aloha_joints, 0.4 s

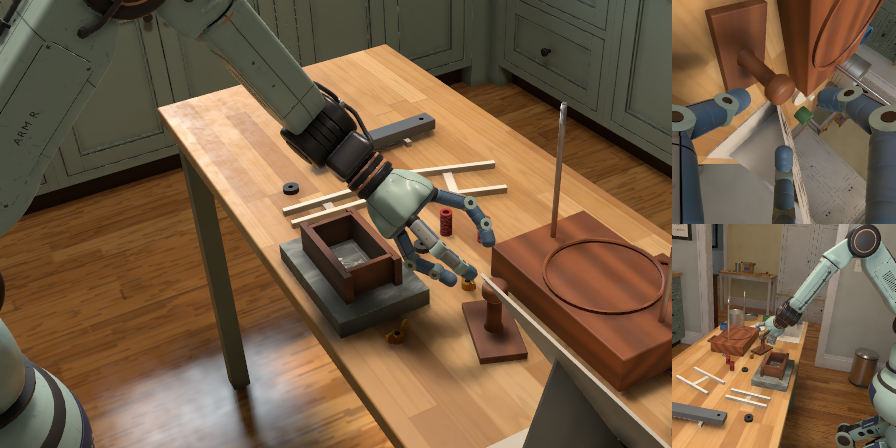R joints -17 28 111 -93 45 138, 561 1 113, 58 -53 -62, 46 -41 79, 64, tips 0 -40 147, 34 20 147, -35 20 146. Torso joints 228. Base. Camera 221 -783 779, 18 80 -57, 96 -27 -8
[-0.293, 0.492, 1.938, -1.626, 0.782, 2.407, 0.45, 0.000, -0.040, 0.147, 0.034, 0.020, 0.147, -0.035, 0.020, 0.146, 0.228, 0.000, 0.000, 0.000]

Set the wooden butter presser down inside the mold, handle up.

[-0.291, 0.510, 1.938, -1.649, 0.780, 2.434, 0.45, 0.000, -0.040, 0.147, 0.034, 0.020, 0.147, -0.035, 0.020, 0.146, 0.228, 0.000, 0.000, 0.000]
